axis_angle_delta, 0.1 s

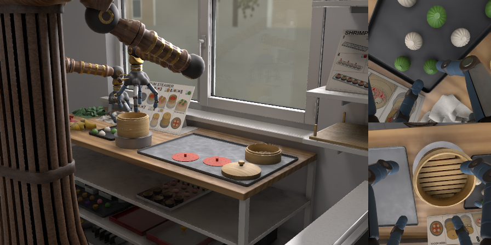R 552 -24 220, 1 0 -100, 85 53 1, 157, tips 0 -88 179, 88 0 179, 0 88 179, -88 0 178. L 756 279 60, -1 -5 -100, -95 30 0, 43, tips 0 31 179, 146 0 158, 0 -32 179, -146 0 157. Base. Camera -1127 -1369 670, 82 52 -25, 53 -85 0

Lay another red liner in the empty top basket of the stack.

right position: -0.7 -4.9 -1.1; rotation: -0.28 0.96 0.00 0.5; gripper: 14.4; thumb: 0.0 0.4 0.0; index: -1.2 0.0 0.0; middle: 0.0 -1.2 0.0; ring: 1.3 0.0 0.0
left position: 0.0 -0.1 0.0; rotation: 1.00 -0.04 0.04 0.1; gripper: 4.4; index: -0.1 0.0 0.1; middle: 0.0 0.0 0.0; ring: 0.0 0.0 0.1
base: 0.0 0.0 0.0
